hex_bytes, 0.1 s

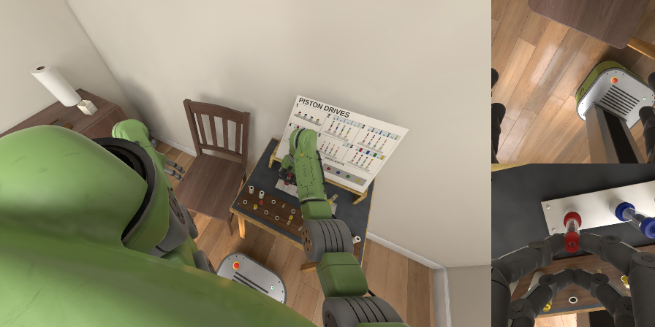R 193 711 392, 0 100 0, 80 0 -60, 9, tips 18 -13 146, 18 12 146, -18 5 145, -18 -5 146. L -338 646 365, 0 100 0, 100 0 4, 126, tips 18 74 147, 18 -74 147, -18 -74 147, -18 74 147. Base. Camera 831, 0 84 55, 100 0 0

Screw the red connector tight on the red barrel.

8087C47F77FA801AD0FFF800800800800800800800800800800800800800800800800800800000800800800800800800800800800800800800800800800
